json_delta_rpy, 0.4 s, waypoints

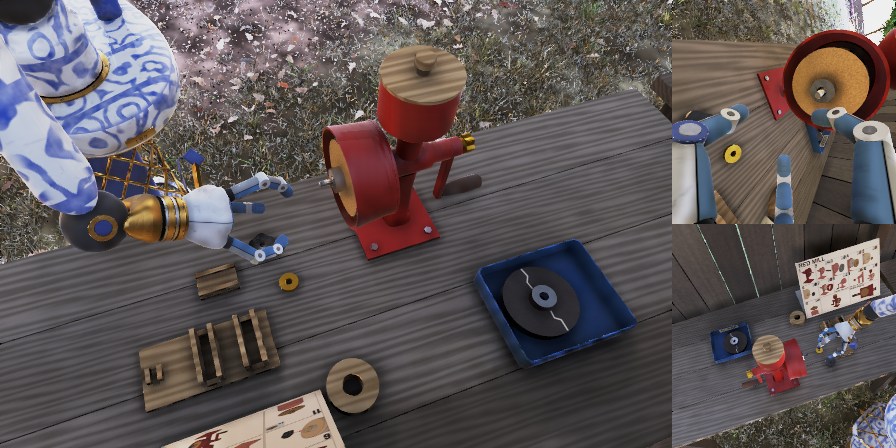R 561 102 151, 22 82 -52, 85 9 52, 76, tips 0 -53 147, 37 21 144, -36 21 144. Base. Camera 917 -89 734, -40 36 -84, 67 74 -1

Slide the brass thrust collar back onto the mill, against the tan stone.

{"arm": {"position": {"x": 12.3, "y": -14.7, "z": -23.1}, "rotation": {"roll": -17.2, "pitch": 2.1, "yaw": 4.9}, "grip": 0.36, "thumb": {"thumb_x": 0.0, "thumb_y": 17.5, "thumb_z": -9.7}, "index": {"index_x": -9.3, "index_y": -5.4, "index_z": -11.1}, "middle": {"middle_x": 9.2, "middle_y": -5.0, "middle_z": -11.2}}}
